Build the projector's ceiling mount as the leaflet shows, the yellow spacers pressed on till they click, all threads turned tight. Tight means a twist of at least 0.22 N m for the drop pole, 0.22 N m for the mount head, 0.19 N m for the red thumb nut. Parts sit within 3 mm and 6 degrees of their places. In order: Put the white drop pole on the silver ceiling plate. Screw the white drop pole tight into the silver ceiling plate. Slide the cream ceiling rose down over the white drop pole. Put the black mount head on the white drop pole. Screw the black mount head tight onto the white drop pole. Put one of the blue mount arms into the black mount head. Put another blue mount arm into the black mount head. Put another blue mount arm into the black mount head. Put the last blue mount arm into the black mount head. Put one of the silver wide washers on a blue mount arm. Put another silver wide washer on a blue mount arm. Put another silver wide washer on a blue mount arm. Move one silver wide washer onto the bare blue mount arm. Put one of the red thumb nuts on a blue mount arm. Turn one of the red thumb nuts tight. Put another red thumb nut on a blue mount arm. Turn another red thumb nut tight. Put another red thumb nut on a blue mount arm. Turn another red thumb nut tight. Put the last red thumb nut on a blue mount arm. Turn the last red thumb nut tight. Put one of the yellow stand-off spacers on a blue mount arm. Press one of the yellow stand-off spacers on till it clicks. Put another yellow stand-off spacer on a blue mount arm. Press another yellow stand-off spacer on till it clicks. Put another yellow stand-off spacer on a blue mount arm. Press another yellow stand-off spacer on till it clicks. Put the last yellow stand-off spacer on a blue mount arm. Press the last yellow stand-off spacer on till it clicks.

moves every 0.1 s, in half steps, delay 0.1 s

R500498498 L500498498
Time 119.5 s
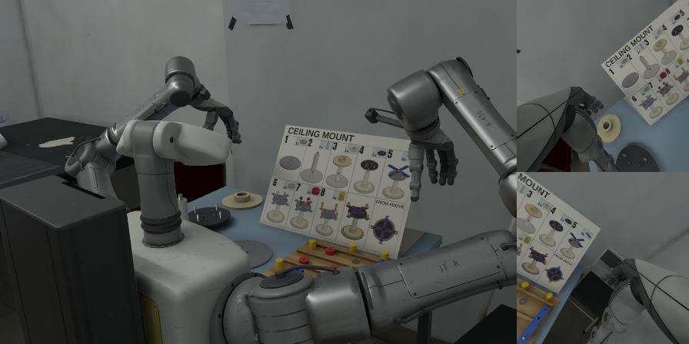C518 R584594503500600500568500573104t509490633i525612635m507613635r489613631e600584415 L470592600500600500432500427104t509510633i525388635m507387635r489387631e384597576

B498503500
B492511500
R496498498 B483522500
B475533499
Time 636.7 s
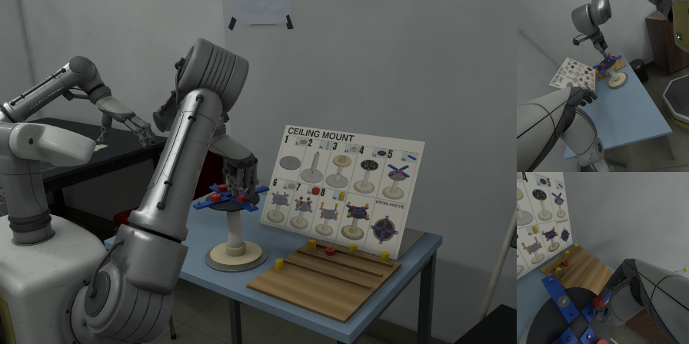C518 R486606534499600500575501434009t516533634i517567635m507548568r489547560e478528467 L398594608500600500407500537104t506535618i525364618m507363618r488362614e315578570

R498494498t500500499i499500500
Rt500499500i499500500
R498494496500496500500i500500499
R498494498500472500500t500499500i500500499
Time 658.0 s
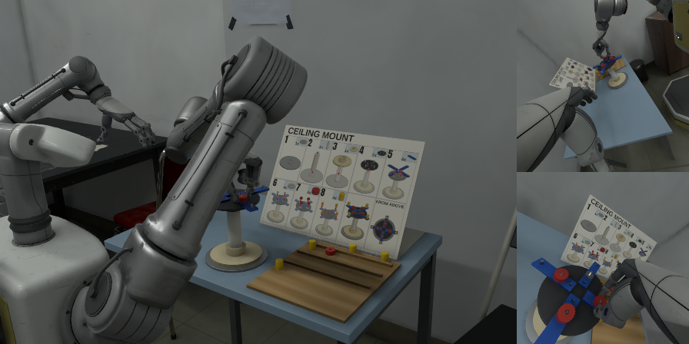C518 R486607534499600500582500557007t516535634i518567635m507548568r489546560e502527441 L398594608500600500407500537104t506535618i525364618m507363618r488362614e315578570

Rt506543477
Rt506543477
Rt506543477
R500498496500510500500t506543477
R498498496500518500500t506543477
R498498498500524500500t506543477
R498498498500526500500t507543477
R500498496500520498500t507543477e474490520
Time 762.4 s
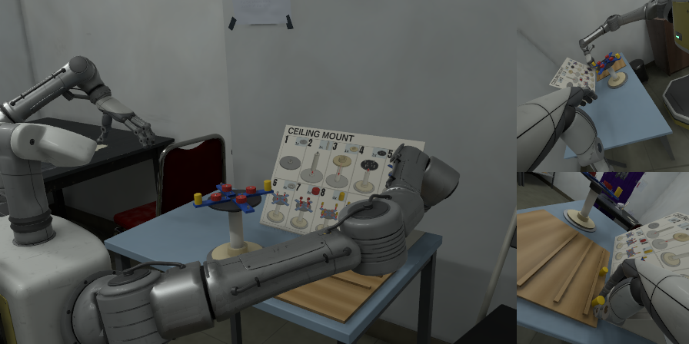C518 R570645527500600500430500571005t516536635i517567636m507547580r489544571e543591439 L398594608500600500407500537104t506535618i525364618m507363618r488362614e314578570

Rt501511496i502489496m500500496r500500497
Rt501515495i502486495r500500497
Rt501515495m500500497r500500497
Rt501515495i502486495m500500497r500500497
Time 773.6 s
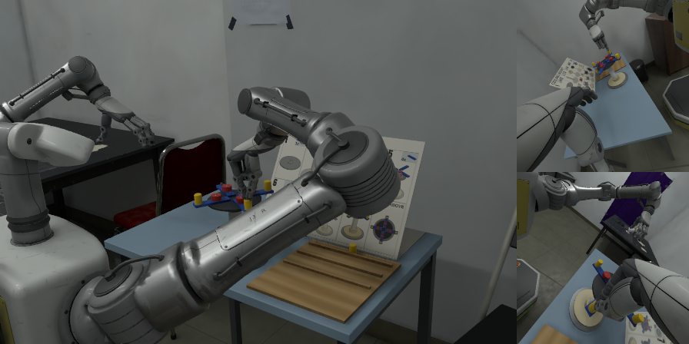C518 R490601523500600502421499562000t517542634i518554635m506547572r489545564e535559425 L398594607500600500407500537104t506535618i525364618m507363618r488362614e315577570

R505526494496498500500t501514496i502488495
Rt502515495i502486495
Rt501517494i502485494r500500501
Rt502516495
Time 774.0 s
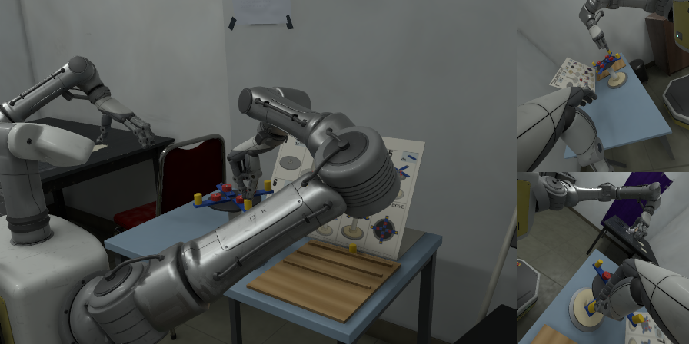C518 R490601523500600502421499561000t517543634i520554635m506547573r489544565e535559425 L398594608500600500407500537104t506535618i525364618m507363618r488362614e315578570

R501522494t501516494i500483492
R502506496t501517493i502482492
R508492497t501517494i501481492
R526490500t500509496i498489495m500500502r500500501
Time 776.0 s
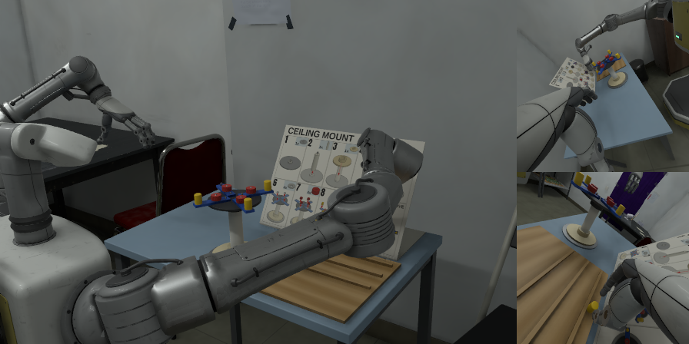C518 R553638539499600500421499561016t515528634i517573635m507547580r489544571e540587447 L398594608500600500407500537104t506535618i525364618m507363618r488362614e314578570

hold
hold
hold
hold
R500516498
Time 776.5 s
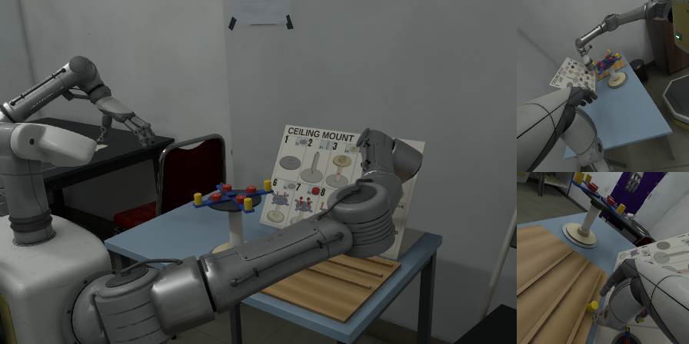C518 R553638539500600500421500561016t515528634i517573635m507547580r489544571e540587447 L398594608500600500407500537104t506535618i525364618m507363618r488362614e314578570

R500530498
R500534496
R500524496t500501500
R500512498t501504500i500496500
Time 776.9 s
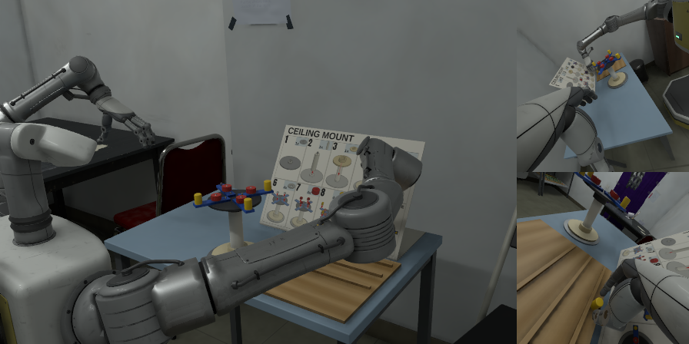C518 R553644539500600500421500561016t515528634i517573635m507547580r489544571e540590447 L398594608500600500407500537104t506535618i525364618m507363618r488362614e314578570

R500506498
Rt501504500i500496500
Rt501503500i500496500
Rt501503500i500496500
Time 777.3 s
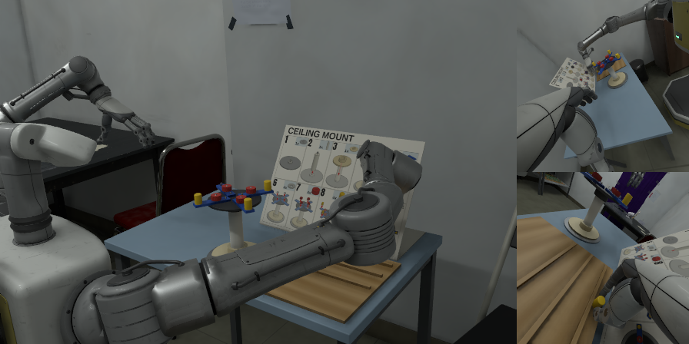C518 R553645539500600500421500561009t516533634i517569635m507547580r489544571e540591447 L398594608500600500407500537104t506535618i525364618m507363618r488362614e314578570

Rt500503500i500496500
Rt500503500i500496500
Rt500499500i500499500
Rt500506498i501493498m500500499r500500499
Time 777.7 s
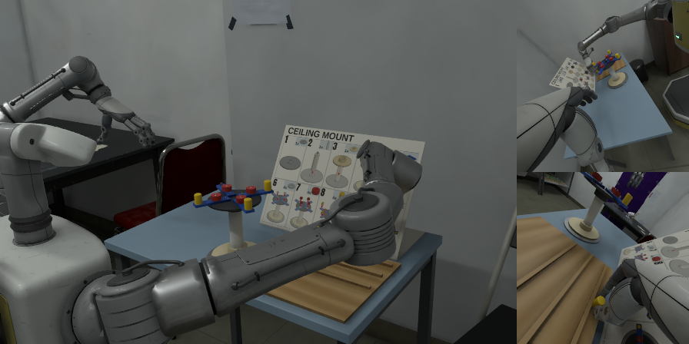C518 R553645539500600500421500561006t516535634i517566636m507547580r489544571e541591447 L398594608500600500407500537104t506535618i525364618m507363618r488362614e314578570

Rt501513496i502487495m500500496r500500497
Rt501517495i502485494
Rt501516495m500500497r500500497
Rt501516495m500500497r500500497
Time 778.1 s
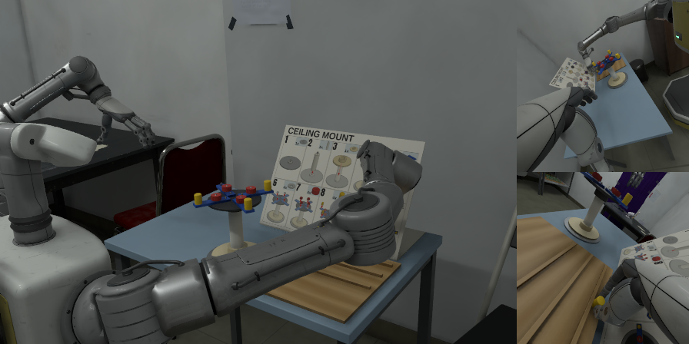C518 R553645539500600500421500561004t516536634i517564635m507547577r489544569e541591447 L398594608500600500407500537104t506535618i525364618m507363618r488362614e314578570

Rt501516495m500500497r500500497
R498494496t501516495m500500497r500500497
R498478498t501516495m500500497r500501497
R494454499t501516495i502486495m500500497r500501497
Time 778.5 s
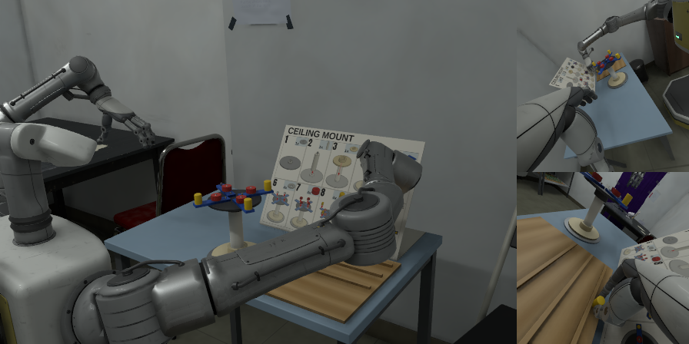C518 R553644539500600500421500561004t516536634i517564635m507548573r489544565e541591447 L398594608500600500407500537104t506535618i525364618m507363618r488362614e314578570

R482426502500498500500t501516495m500500497r500501497e487462511
R467402507500496500500t501516495m500500497e481450512
R455386510500494500500t501515495m500501497r500501498e478446520
R449382514500492500500t501515495e472446526
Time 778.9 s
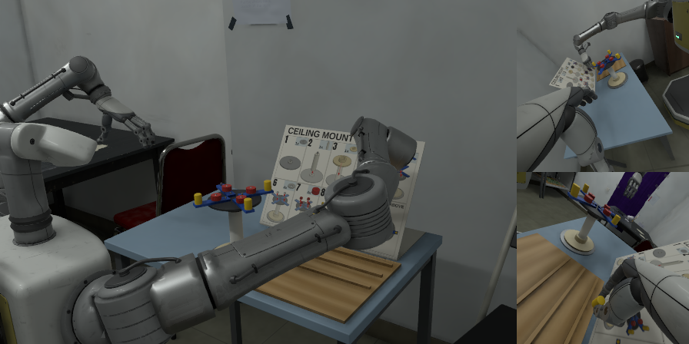C518 R549628541500600500420500560004t516536634i517564635m507548569r489545561e539583448 L398594608500600500407500537104t506535618i525364618m507363618r488362614e314578570

R438386517500492500500t501515495r499501499
R426394520500490500500t501515495
R412408524500490500500t501515495r500501500
R399424529500488502500t501515495e463462537
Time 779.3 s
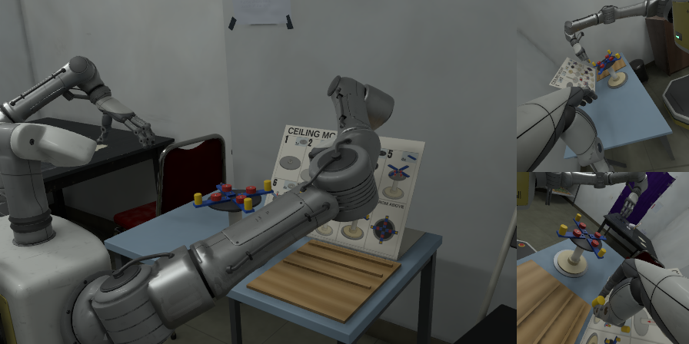C518 R535605545500600500416500554004t516536634i517564635m507549568r489546560e533572452 L398594608500600500407500537104t506535618i525364618m507363618r488362614e314578570

R389446532500488502500t501515495e463466537
R381462534500490502500t501515495e467474537
R379480533502490500500t501515495e471484538
R375494533502490500500t501515495e468488539
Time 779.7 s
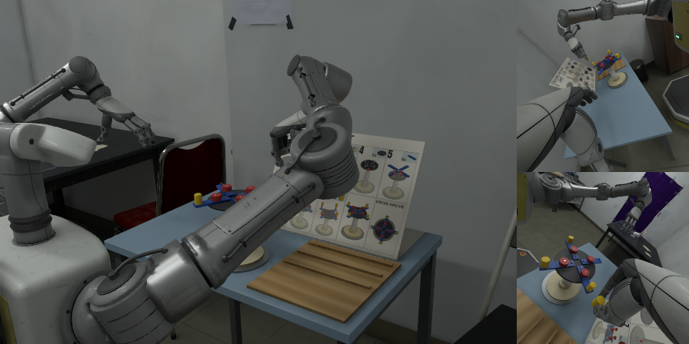C518 R511595552500600500412500548004t516536634i517564635m507549568r489547560e526564459 L398594608500600500407500537104t506535618i525364618m507363618r488362614e315578570

R374506535502490502500t501515495e466492545
R376512535502492502500t501515495e466496547
R385514532502492502500t501515495e464498547
R397516527t501515495
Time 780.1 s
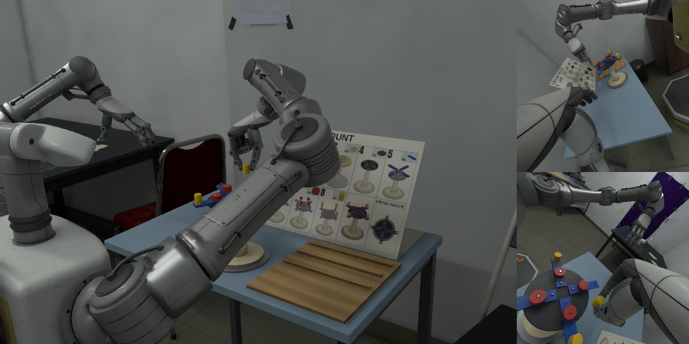C518 R486597560500600500409500541004t516536634i517564635m507549568r489547560e520562467 L398594608500600500407500537104t506535618i525364618m507363618r488362614e315578570

R426518520502496500500t501515495
R453520512t501515495
R480512504t501515495
R496504498500500502500t501515495
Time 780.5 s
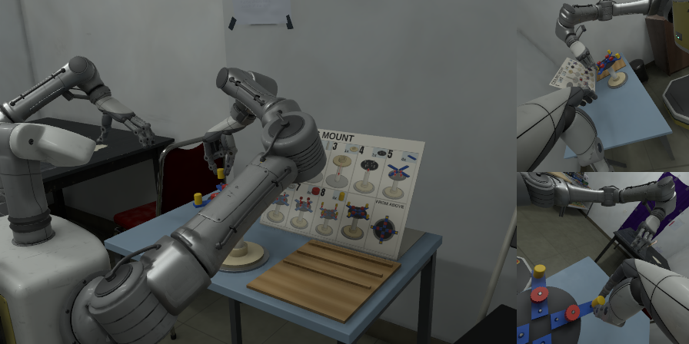C518 R471601565500600501408500539004t516536634i517564635m507549568r489547560e514562473 L398594608500600500407500537104t506535618i525364618m507363618r488362614e315578570

Rt501515495
Rt501515495
Rt501515495
Rt501515495
Rt501515495
Rt501515495
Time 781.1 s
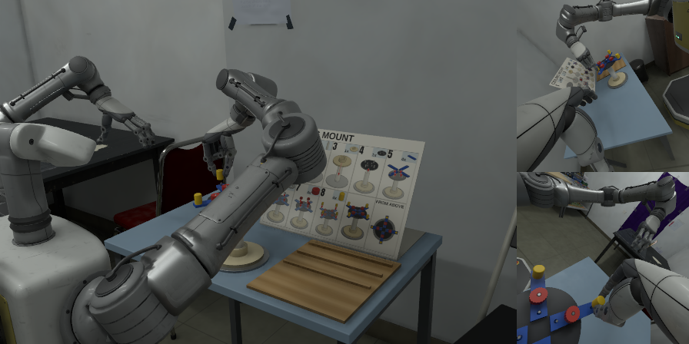C518 R471601565499600500408499539004t516536634i517564635m507549568r489547560e514563474 L398594608500600500407500537104t506535618i525364618m507363618r488362614e315578570

Rt501515495
Rt501515495
Rt501515495
Rt501515495
Rt500515495
R500502496t500515495
R500504496t500515495
R502506496t500515495
R502506496t500515495
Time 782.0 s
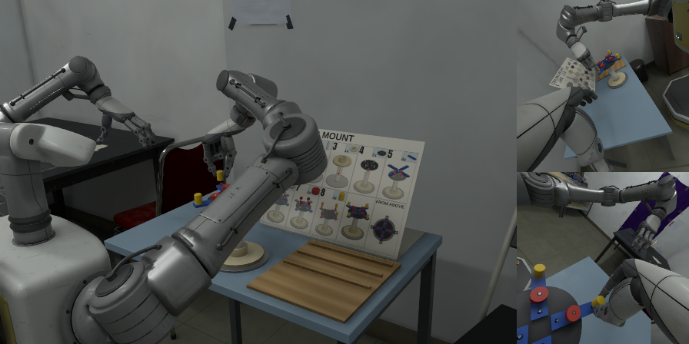C518 R471602565499600500408499539004t516536634i517564635m507549568r489547560e515563473 L398594608500600500407500537104t506535618i525364618m507363618r488362614e315578570

R500506496500500502500t500515495
R500506496t500515495
R500508498t500515495
R500508498t500515495
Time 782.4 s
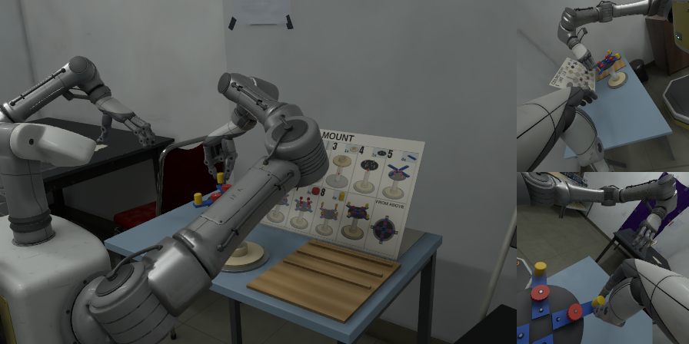C518 R472603565499600500408499539004t516536634i517564635m507549568r489547560e515564473 L398594608500600500407500537104t506535618i525364618m507363618r488362614e315578570

R498506498t500515495
R498504496t500515495
R500502496t500516495
Rt500516495
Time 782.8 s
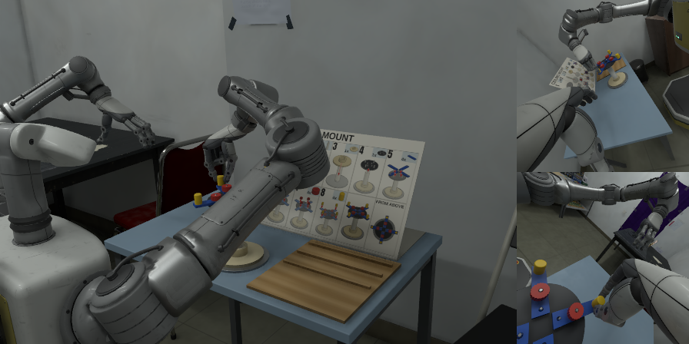C518 R472605565499600500408499539004t516536634i517564635m507549568r489547560e516565473 L398594608500600500407500537104t506535618i525364618m507363618r488362614e315578570

Rt500515495
Rt500515495
Rt500516495
Rt500516495
Rt500516495
Rt500515495
Rt500512496i502489496
Rt500504499i501496499
R500496496t500499500i500501500
hold
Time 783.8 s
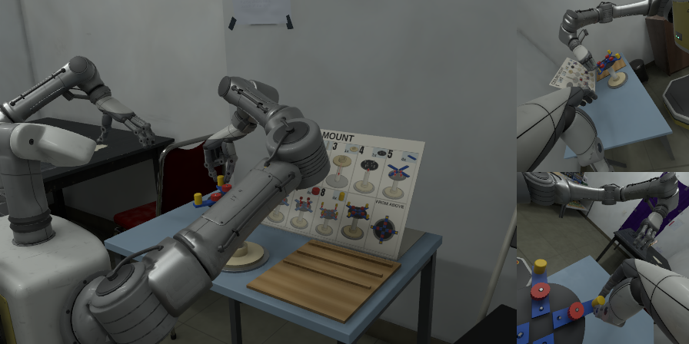C518 R472605565499600500408499539005t516536634i517565635m507549568r489547560e516565473 L398594608500600500407500537104t506535618i525364618m507363618r488362614e315578570

Rt500499500
R498492498500500498500i500501500e490492505
R498484496t500497500i500503500
R498474496500500498500
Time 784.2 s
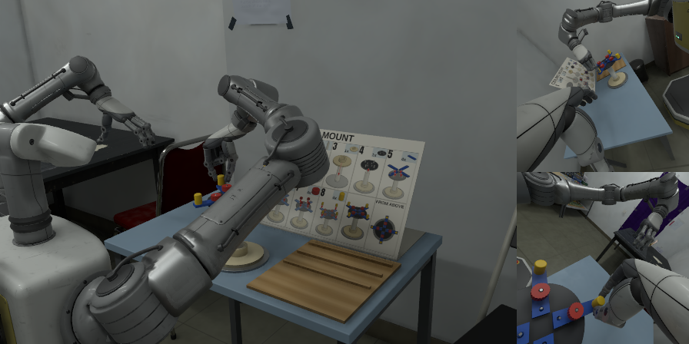C518 R472604565499600500408499539009t516533634i517567635m507549568r489547560e515563473 L398594608500600500407500537104t506535618i525364618m507363618r488362614e315578570

R499470494m500500502r500499502
R498478496t500498500i500502500m500499505r500498506
Ri499502500m500497506r500497507
Rm500500505r500498507
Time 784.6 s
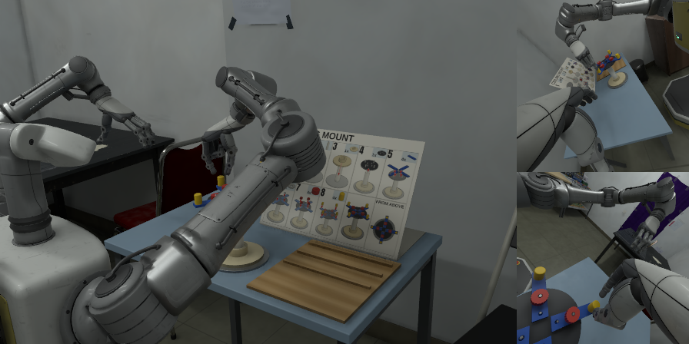C518 R471600564500600500408500539012t515531634i517571635m507547572r489544566e514562473 L398594608500600500407500537104t506535618i525364618m507363618r488362614e315578570

Rt500501500i499499500m500500508r500499506
Rt500504500i500496500
hold
Rt501503500i501495500
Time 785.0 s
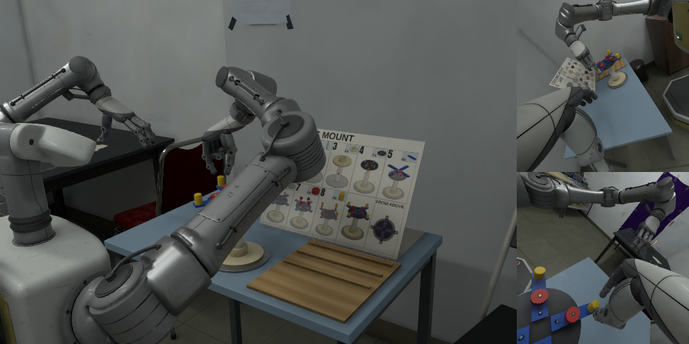C518 R471600564500600500408500539009t516533634i516569635m507547580r489543571e514562473 L398594608500600500407500537104t506535618i525364618m507363618r488362614e315578570

Rt500503500i500496500
Ri500496500
Rt500503500i500496500
Rt501503500i501495500
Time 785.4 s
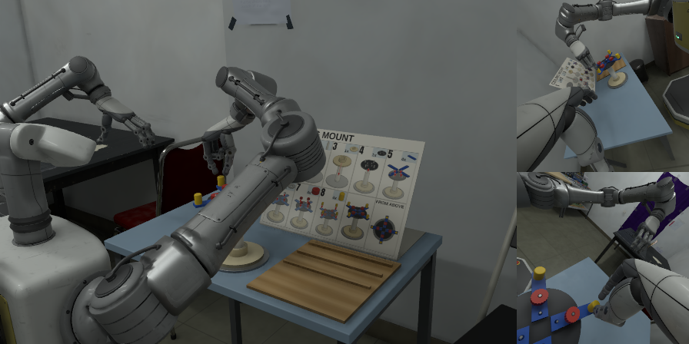C518 R471600564500600500408500539003t516536634i517564635m507547580r489543572e514562473 L398594608500600500407500537104t506535618i525364618m507363618r488362614e315578570

Rt501503500i501495500
Rt501503500i501495500
Rt500503501i500495500
Rt500503501
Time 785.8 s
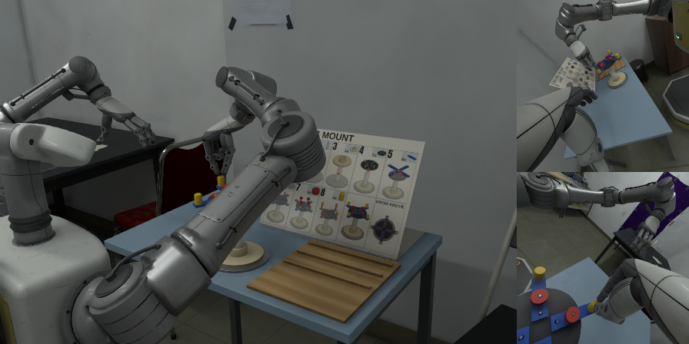C518 R471600564500600500408500539000t517540634i518558636m507547580r489543572e514562473 L398594608500600500407500537104t506535618i525364618m507363618r488362614e315578570

Rt501504500
Rt500502499i500497499
Rt501512496i502488496m500500499r500500498
Rt502516494i503483493m500500496r500500497
Rt500507498i501493498r500500497
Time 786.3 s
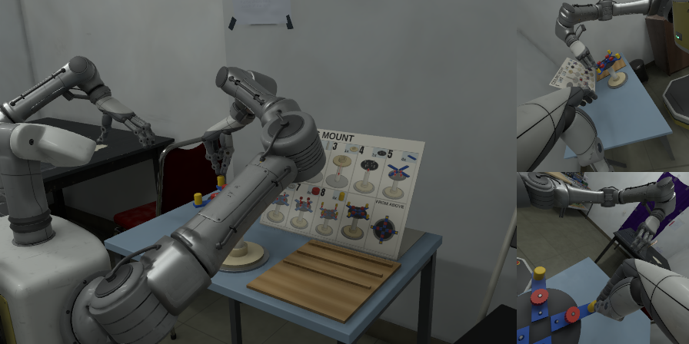C518 R471600564500600500408500539000t517543634i518555635m507547580r489543571e514562473 L398594608500600500407500537104t506535618i525364618m507363618r488362614e315578570

Rt500504499i500496499m500500497r500500497
Ri501497499m500500497r500500497
R500504496m500500497r500501497
R500508496
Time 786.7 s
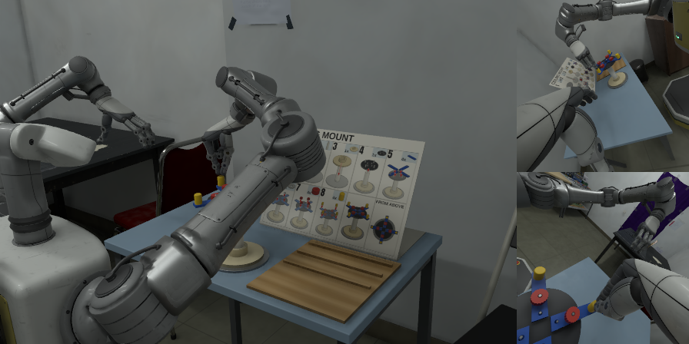C518 R471600564500600500408500539000t517542635i518555635m507547575r489544567e514562473 L398594608500600500407500537104t506535618i525364618m507363618r488362614e315578570

R502512498
R502510498
R502514496t504518493i503482492
R502520496t506532484i506468482
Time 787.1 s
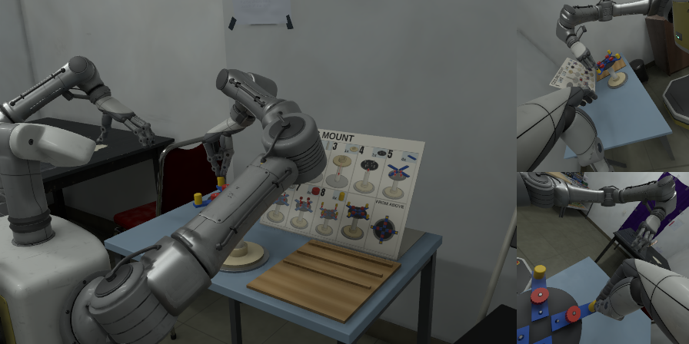C518 R471601564500600500408499539000t517543634i519555636m507547573r489544565e515563473 L398594608500600500407500537104t506535618i525364618m507363618r488362614e315578570

R504524498t508539478i509460475m500501498r500501498
R504526498m500500497r500501497
R504526498t506540478i509461475m500500497
Rt506540478m500500497r500501498
